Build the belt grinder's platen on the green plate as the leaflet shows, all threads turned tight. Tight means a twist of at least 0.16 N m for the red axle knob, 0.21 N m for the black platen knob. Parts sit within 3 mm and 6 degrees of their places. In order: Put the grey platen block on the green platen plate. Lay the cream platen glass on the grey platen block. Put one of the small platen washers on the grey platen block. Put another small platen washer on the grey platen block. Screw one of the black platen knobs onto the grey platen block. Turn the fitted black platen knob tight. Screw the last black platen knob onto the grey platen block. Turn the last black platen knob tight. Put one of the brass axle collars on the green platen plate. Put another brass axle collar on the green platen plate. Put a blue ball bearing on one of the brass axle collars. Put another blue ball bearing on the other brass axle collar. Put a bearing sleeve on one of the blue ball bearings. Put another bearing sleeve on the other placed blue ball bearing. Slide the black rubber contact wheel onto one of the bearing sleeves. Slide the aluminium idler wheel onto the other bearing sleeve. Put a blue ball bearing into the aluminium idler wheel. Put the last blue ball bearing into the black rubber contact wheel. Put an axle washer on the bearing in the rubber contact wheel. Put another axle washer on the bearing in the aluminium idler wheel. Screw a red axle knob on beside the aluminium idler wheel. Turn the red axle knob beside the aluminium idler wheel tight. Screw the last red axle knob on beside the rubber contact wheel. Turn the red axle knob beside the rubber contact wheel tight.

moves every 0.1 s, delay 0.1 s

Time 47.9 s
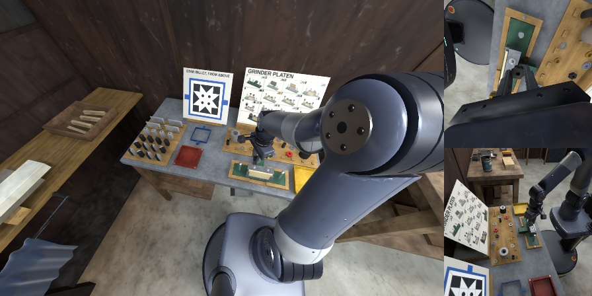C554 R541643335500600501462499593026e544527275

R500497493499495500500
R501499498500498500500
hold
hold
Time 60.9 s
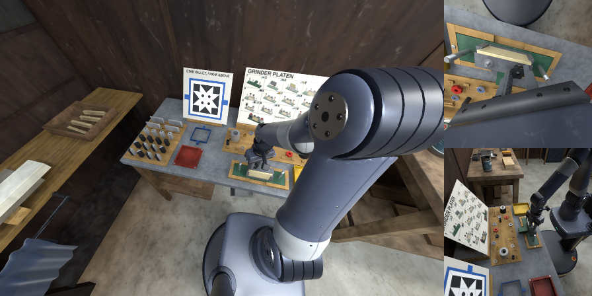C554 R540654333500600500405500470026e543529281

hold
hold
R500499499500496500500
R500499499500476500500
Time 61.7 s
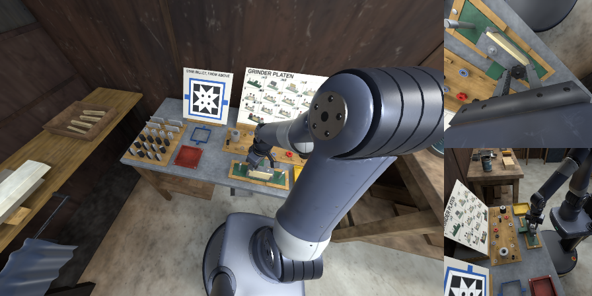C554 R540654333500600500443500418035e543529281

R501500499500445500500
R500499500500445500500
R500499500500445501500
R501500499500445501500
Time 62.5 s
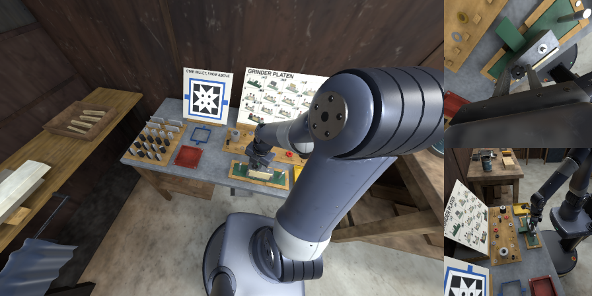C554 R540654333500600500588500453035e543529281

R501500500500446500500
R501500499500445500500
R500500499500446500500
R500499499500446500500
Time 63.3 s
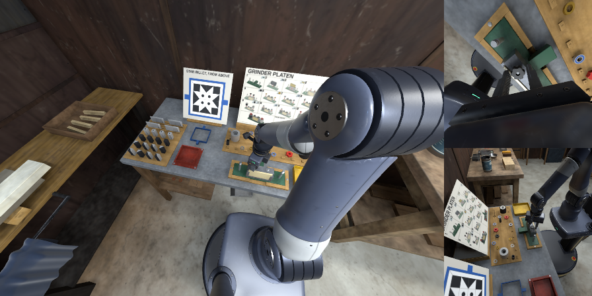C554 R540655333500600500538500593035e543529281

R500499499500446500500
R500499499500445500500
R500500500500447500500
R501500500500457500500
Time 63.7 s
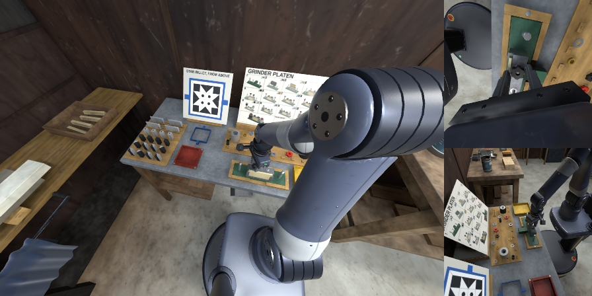C554 R540654333500600500466500594035e543529281

R501500500500469500500
R501499499500483500500
hold
hold
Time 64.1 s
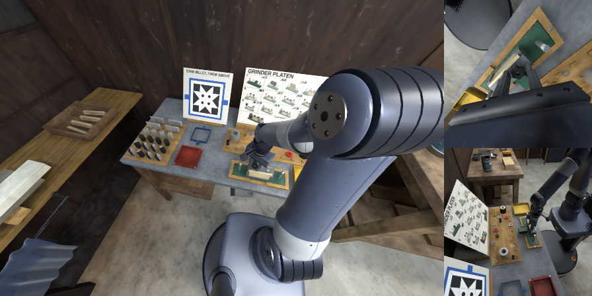C554 R541654333501600500426500567035e543529281

R500500500500501500485
hold
hold
hold
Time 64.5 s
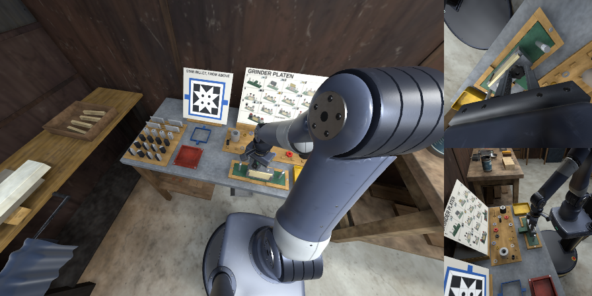C554 R540655333501600500426501567027e543529281

R500500500500503501500
R500500500501521501492
R500500500501541500500
R500500500500550500500
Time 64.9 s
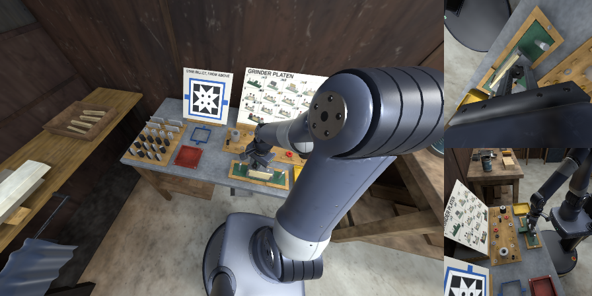C554 R541655333500600500436500577026e543529281

R500500500500551500500
R500500500501551500500
R500500500501551500500
R500500500500550500500
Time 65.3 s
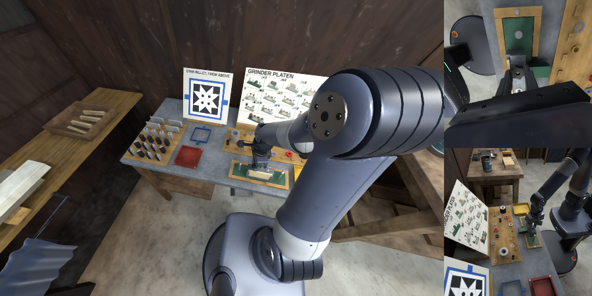C554 R541655333500600500507500600026e543529281

R500500500500551500500
R500500500500551500500
R500500500500550500500
R500500500500550500500
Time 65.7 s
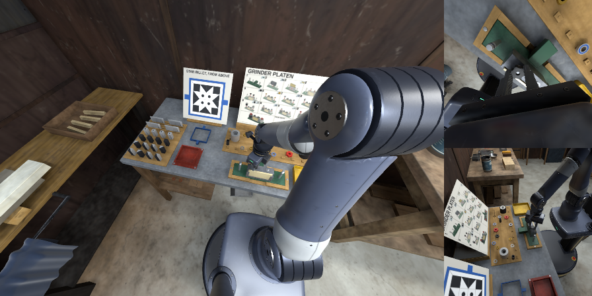C554 R540655333500600500581500559026e543529281

R500500500500552500500
R500500500500550500500
R500500501500550500500
R500500501500550500500
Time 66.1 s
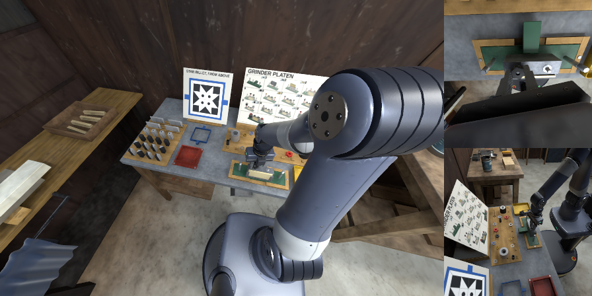C554 R540655333500600500600500494026e543529281

R501500500500551500500
R501500500500551499500
R501500500500550499500
R501500500500550500500
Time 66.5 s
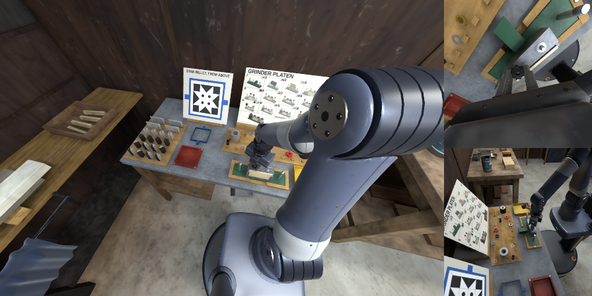C554 R540655333500600500560500420026e543529281

R501500500500550500500
R501500500500552500500
R501500500500551500500
R501500500500551500500
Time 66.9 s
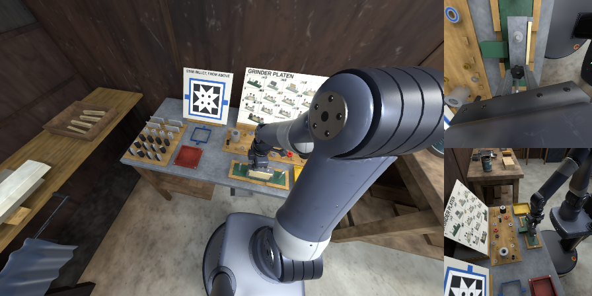C554 R540655333500600500486500401026e543529281

R501500500500550500500
R501500500500550500500
R501500500500549500500
R501500500500540500500
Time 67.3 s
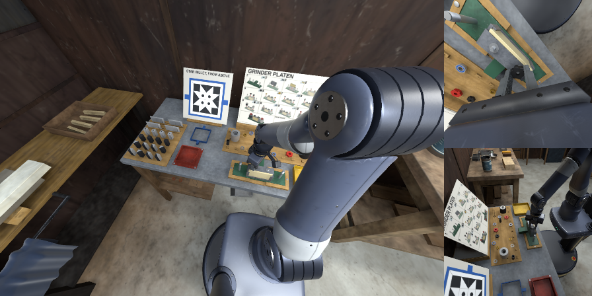C554 R540655333500600501421500439026e543529281

R501500500500528500500
R501500500500516500500
hold
hold
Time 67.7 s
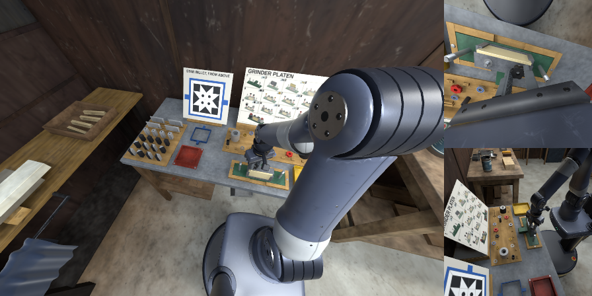C554 R540655333500600501405500470026e543529281

R501500500500500500510
R501500500500500500509
hold
R500499499
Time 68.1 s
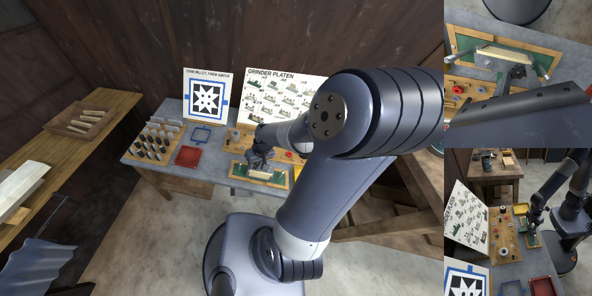C554 R541655333500600501404500471035e543529281

R500499499500496500500
R500500499500476500500
R500500499500456500500
R500499499500447500500
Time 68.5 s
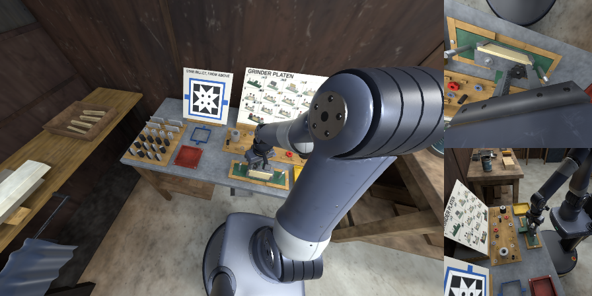C554 R540655333500600501415501448035e543529281

R501499500500445500500
R501500500500446500500
R501500499500446500500
R500500499500445500500
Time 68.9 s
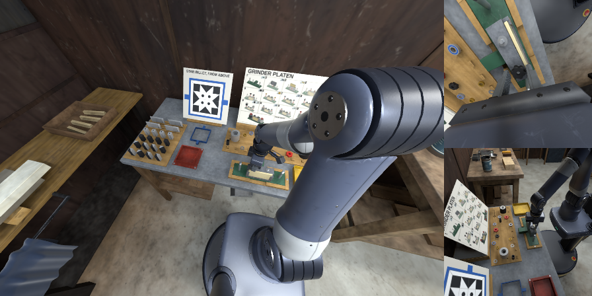C554 R540655333500600501471501404035e543529281

R500499500500445500500
R500499500500446500500
R501500499500446500500
R501500499499445500500
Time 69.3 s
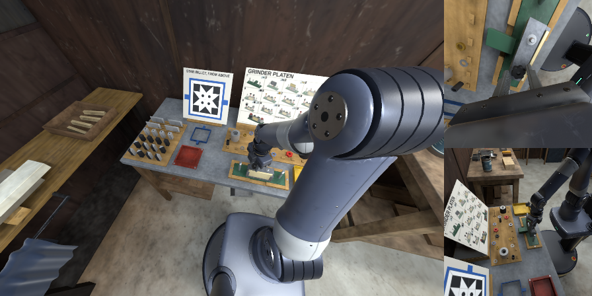C554 R540655333500600501552500414035e543529281

R501500500499446500500
R500500500500446500500
R500499499500446500500
R500499499500446500500
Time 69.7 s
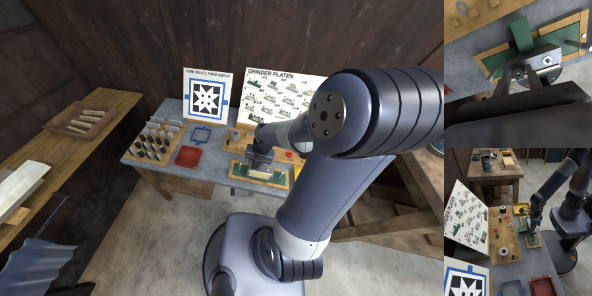C554 R540655333500600500600500492035e543529281

R501500500500446500500
R501500500500445500500
R501500499500445500500
R500499499500446500500
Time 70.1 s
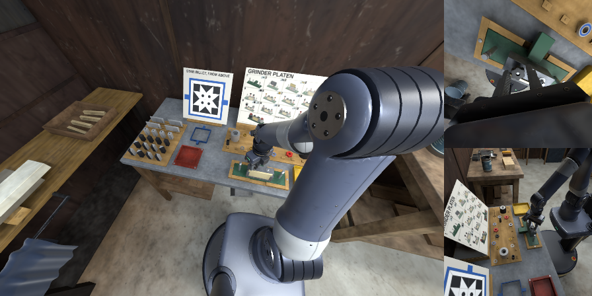C554 R540655333501600500573499569035e543529281

R500499500500446500500
R501500500500445500500
R501500499500445500500
R500500499500444500500
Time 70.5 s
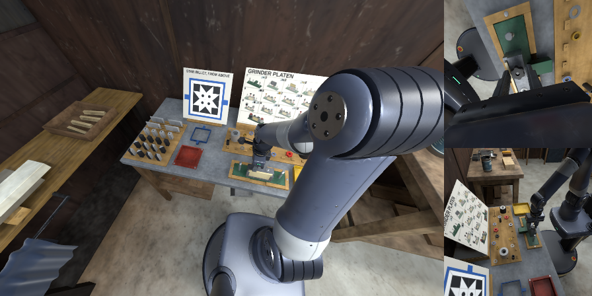C554 R540655333501600500509500600035e543529281

R500499500500447500500
R501499500500457500500
R501500499500470500500
R500500499500483500500
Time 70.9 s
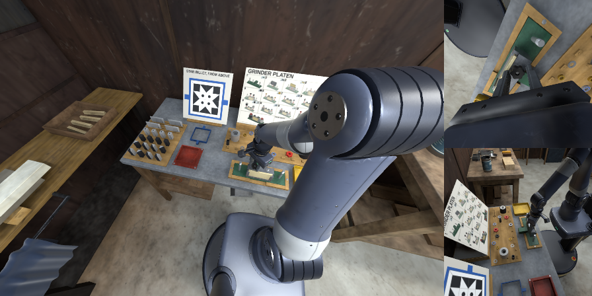C554 R540655333501600500433500574035e543529281

hold
hold
R501500500500500500485
hold
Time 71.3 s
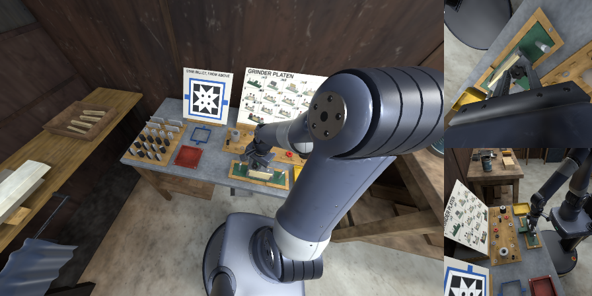C554 R540655333501600500426500568035e543529281

hold
R500499500
R500499500500504501500
R500499500500524501492
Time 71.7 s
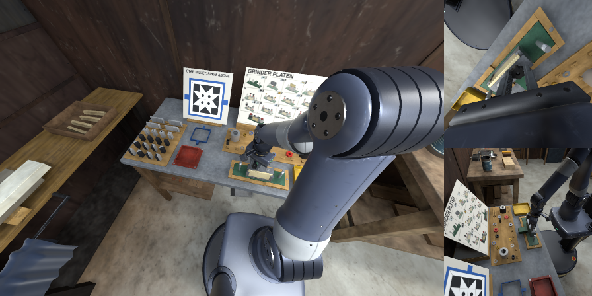C554 R541655333501600500426500567026e543529281

R500499500500544500500
R500499500500553500500
R500499500500555500500
R500499500500556500500
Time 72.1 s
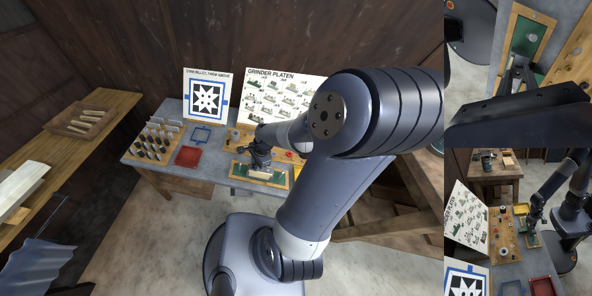C554 R541655333500600500483500599026e543529281

R500499500500555500500
R500499500500556500500
R500499500500555500500
R500499500500555500500
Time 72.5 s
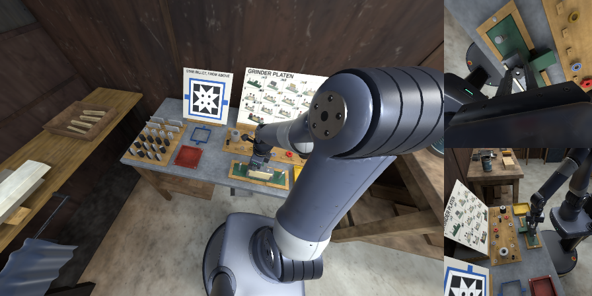C554 R541655333500600500554500584026e543529281

R500499500500555500500
R500499501500555500500
R500499501500556500500
R500499501500555500500
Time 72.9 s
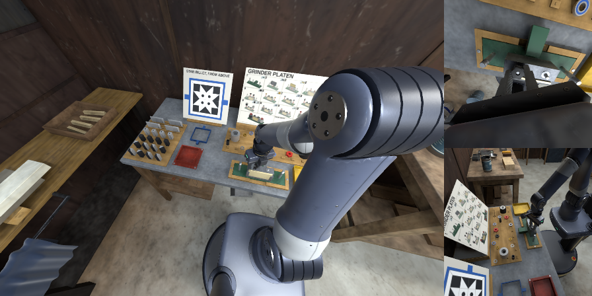C554 R540655333500600500600500506026e543529281

R500499501500553500500
R501499501500555500500
R501499501500555500500
R501499500500555500500
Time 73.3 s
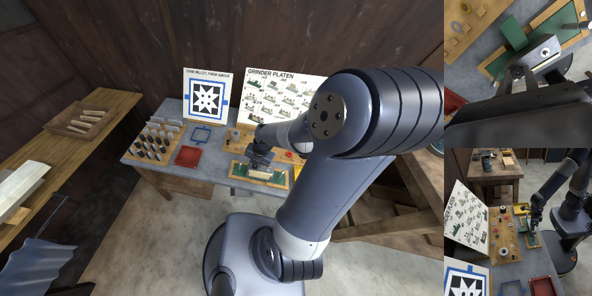C554 R540655333500600500579500438026e543529281

R501499500500555500500
R501499500500555500500
R501499500500554500500
R501499500500554500500
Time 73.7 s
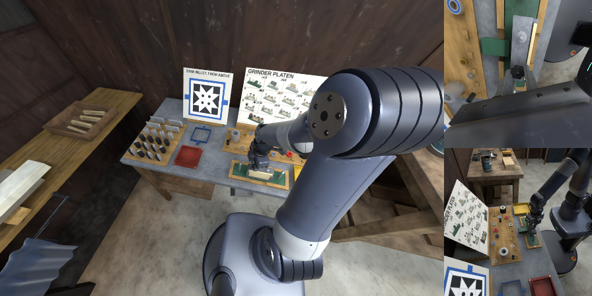C554 R540655333500600500506500400026e543529281

R501499500500555500500
R501499500500555500500
R501499500500554500500
R501499500500543500500
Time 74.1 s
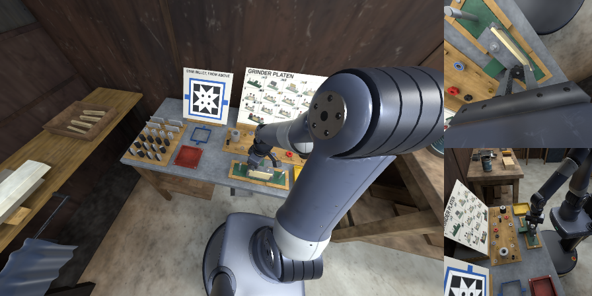C554 R540655333500600501430500429026e543529281

R501499500500531500500
R501499499499517500500
hold
hold
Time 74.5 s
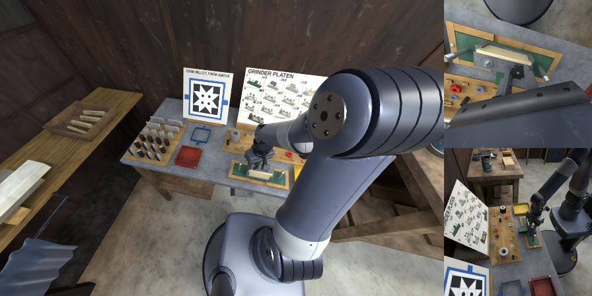C554 R540655333500600500405500470026e543529281

R501499499500500500510
R501499499500500500509
hold
hold
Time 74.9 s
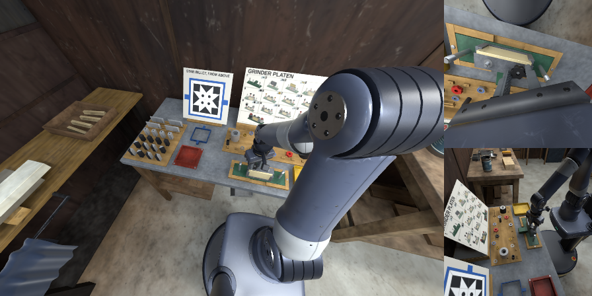C554 R541655333500600501405500470036e543529281

R500500500500496500500
R500500500500476500500
R500500499500456500500
R500499499500448500500
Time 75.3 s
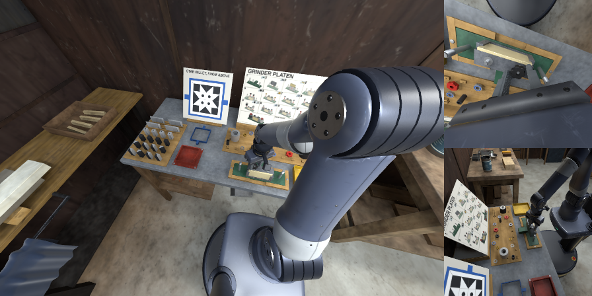C554 R540655333500600500411501455035e543529281

R501499500500446500500
R501500500500445500500
R500500499500446500500
R500499499500446500500
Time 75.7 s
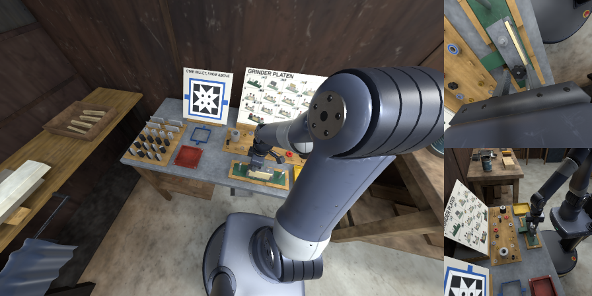C554 R540655333500600500481501402035e543529281

R501499500500445500500
R501500500500445500500
R500500499499445500500
R500500499499445500500
